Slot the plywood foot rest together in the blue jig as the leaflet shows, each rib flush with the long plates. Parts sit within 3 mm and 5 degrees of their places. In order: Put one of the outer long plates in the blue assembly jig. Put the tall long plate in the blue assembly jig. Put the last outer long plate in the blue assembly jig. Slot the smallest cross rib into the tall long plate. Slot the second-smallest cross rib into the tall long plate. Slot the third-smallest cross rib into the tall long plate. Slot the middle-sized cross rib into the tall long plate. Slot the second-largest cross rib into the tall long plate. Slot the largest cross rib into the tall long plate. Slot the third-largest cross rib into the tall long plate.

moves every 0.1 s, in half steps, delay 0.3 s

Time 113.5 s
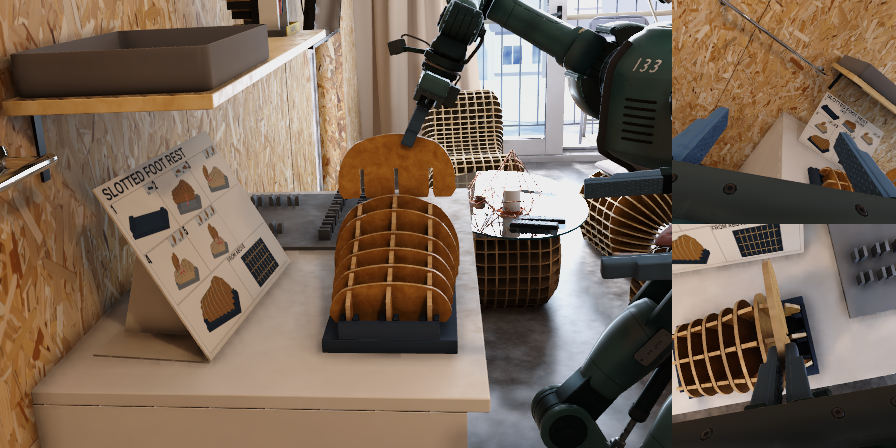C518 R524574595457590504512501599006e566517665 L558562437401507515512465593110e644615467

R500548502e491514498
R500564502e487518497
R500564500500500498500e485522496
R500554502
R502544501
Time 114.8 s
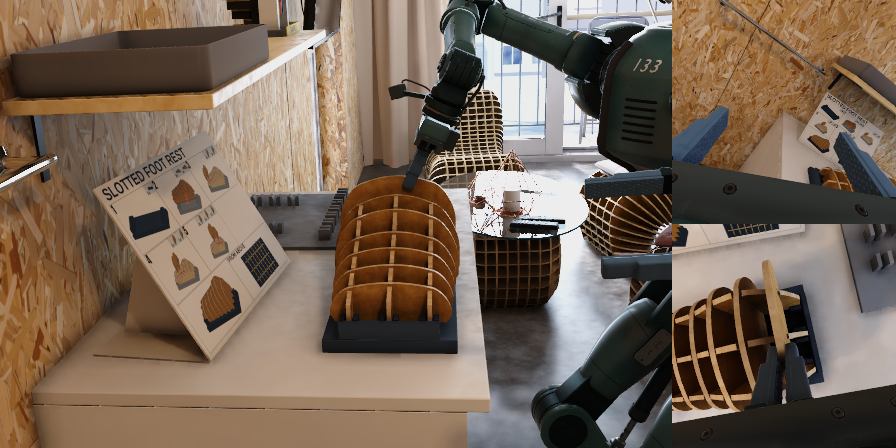C518 R524594595457590504512501599006e561524664 L558562437401507515512465593110e644615467

R500542502e490516492
R500532502e494506491
R500520502e497504495
Re498506499
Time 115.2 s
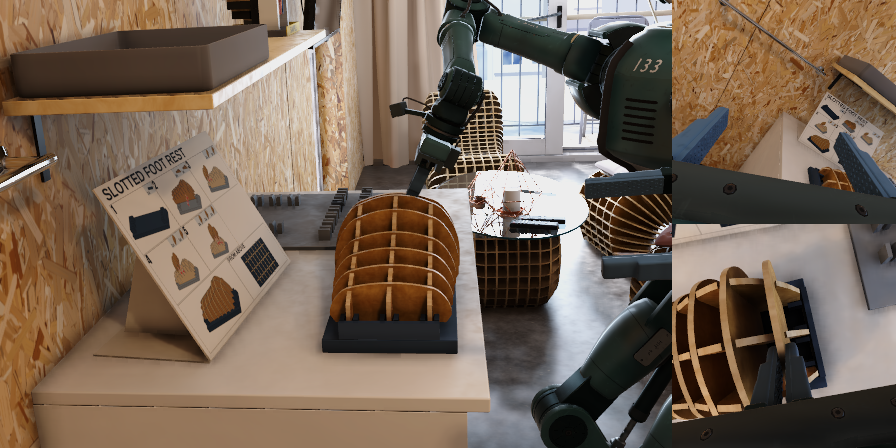C518 R524603595457590504512501599006e559529663 L558562437401507515512465593110e644615467

hold
hold
R500508502501500498513
hold
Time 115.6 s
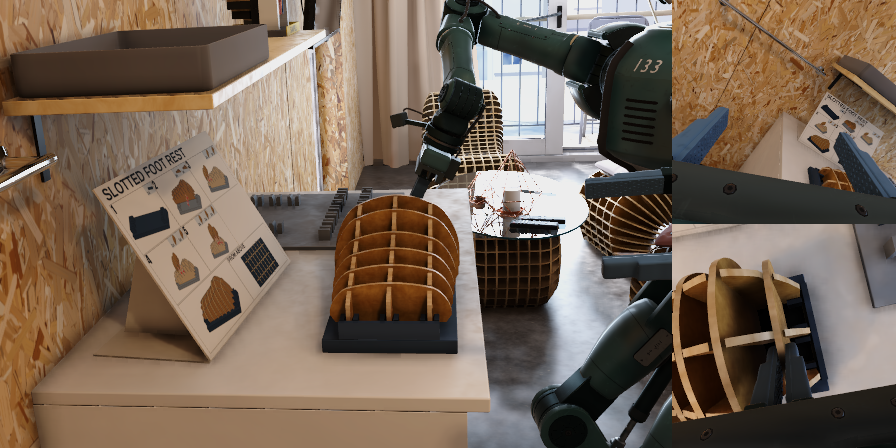C518 R524606595457590504512501599006e558529662 L559562437401507515512465593110e644615467

hold
hold
R500494500
R500478500
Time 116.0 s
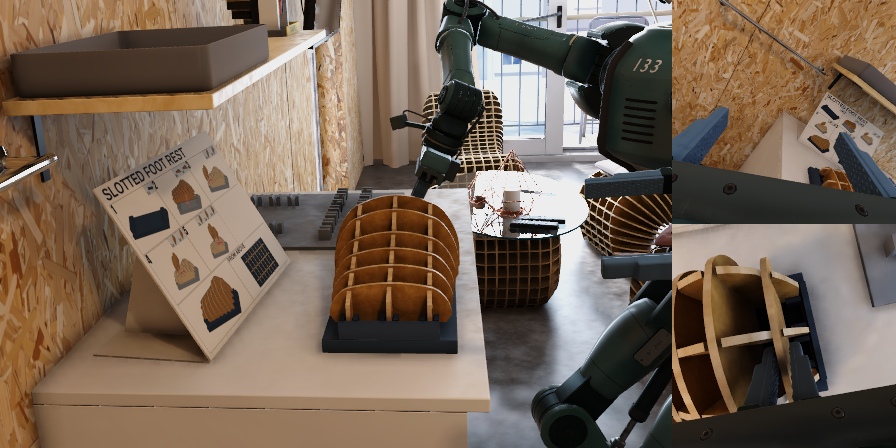C518 R524607595458591505512500599018e558530662 L558562437401507515512465593110e644616467

R500460502
R501452506
R501454514
R504450526
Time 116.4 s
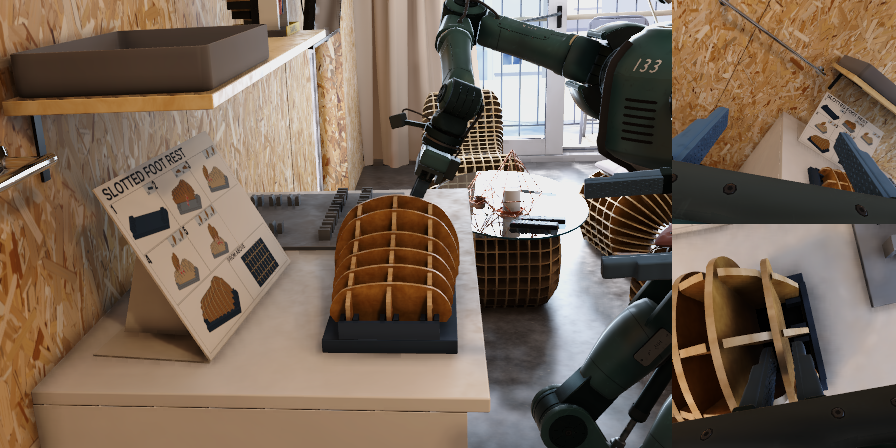C518 R524604595458591505512500599019e559528663 L558562437401507515512465593110e644615467

R508446543500500498500
R519448559e553486559
R525452570500500498540
R528462565500500500540
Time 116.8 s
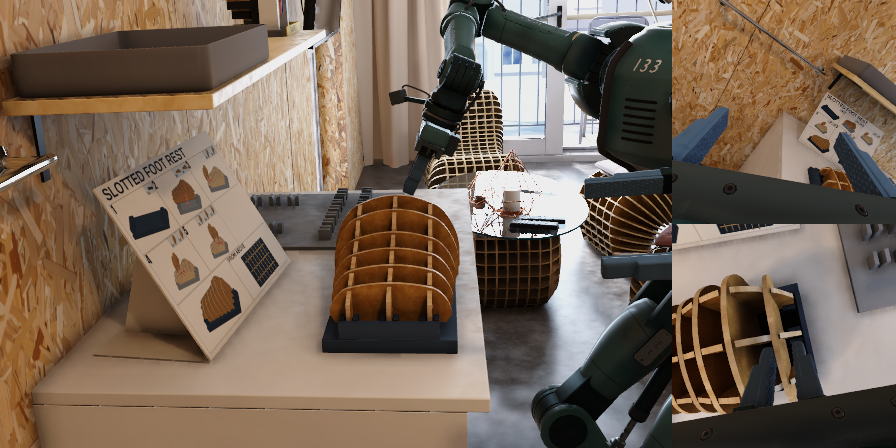C518 R525593600458591505512500599019e565524670 L558562437401507515512465593110e644615467

R529472553500500502537
R526478541
R523482536500500502500
R515492521
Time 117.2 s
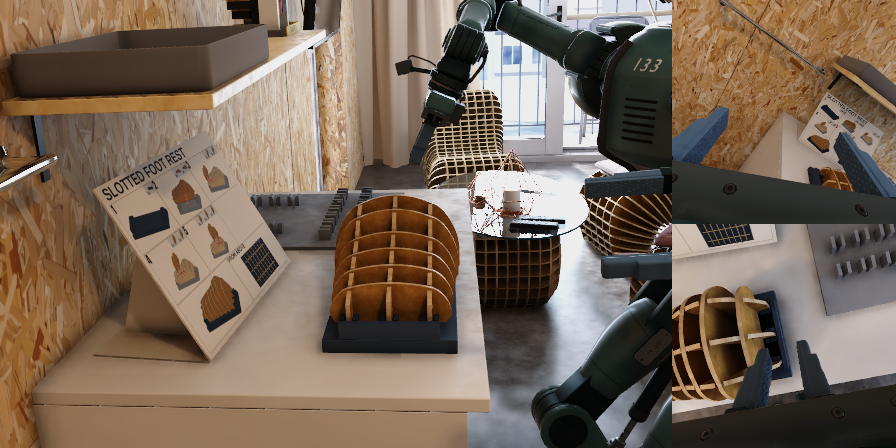C518 R530584612458591504512501599032e575524681 L558562437401507515512465593110e644615468

R506498507
hold
hold
hold
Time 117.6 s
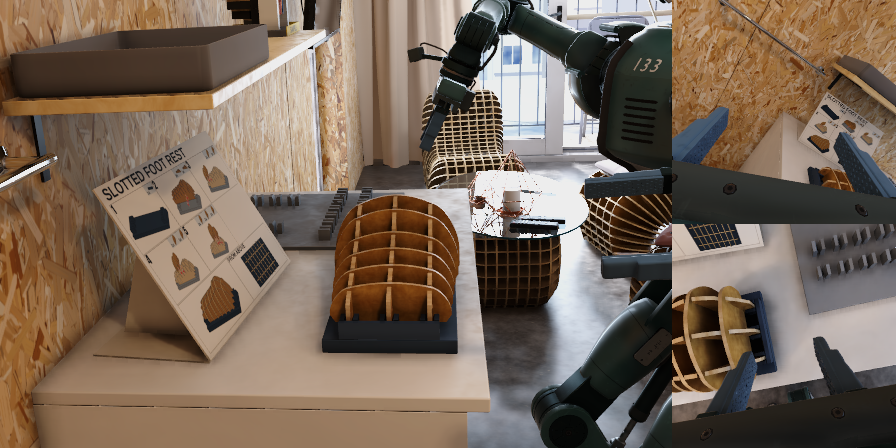C518 R535580619457590504512501599060e583527688 L558562437401507515512465593110e644615468

hold
hold
hold
hold
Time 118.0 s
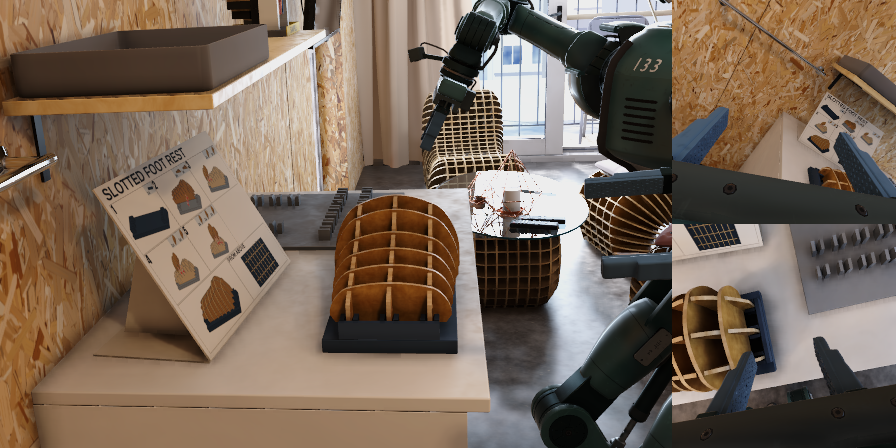C518 R535580619457590504512501599060e583527688 L558562437401507515512465593110e644615468

hold
hold
hold
hold
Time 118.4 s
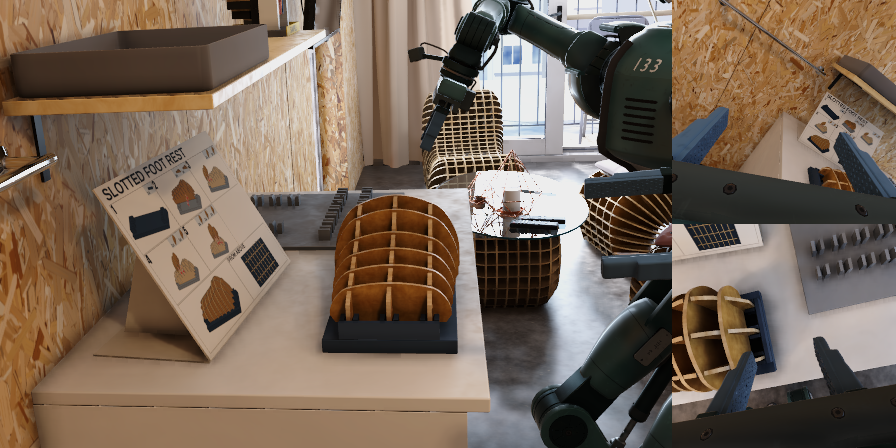C518 R534580619457590504512501599060e583527688 L558562437401507515512465593110e644615468

hold
hold
hold
hold
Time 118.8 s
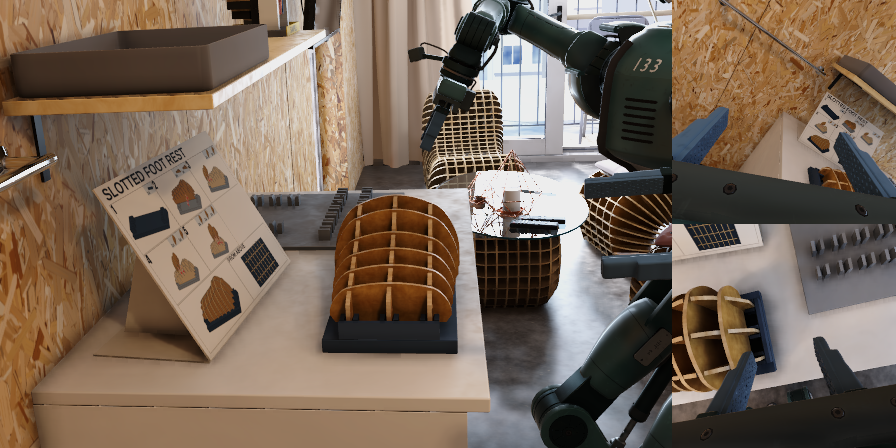C518 R534580619457590504512501599060e583527688 L558562437401507515512465593110e644615468

done
